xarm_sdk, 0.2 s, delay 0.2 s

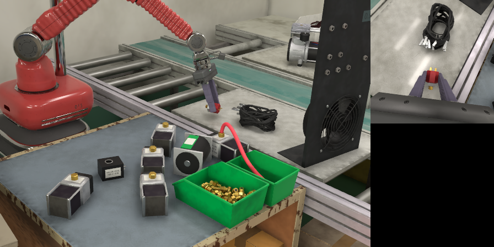R 576 479 51, 30 14 -94, 40 -92 -1, 36. Camera 1886 -933 838, -66 63 -41, 68 73 3
arm.set_servo_cartesian([575.7, 479.4, 51.3, -179.7, -19.5, 23.2])
arm.set_gripper_position(241)

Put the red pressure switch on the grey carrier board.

arm.set_servo_cartesian([575.5, 479.2, 30.9, -179.7, -19.5, 23.1])
arm.set_gripper_position(0)
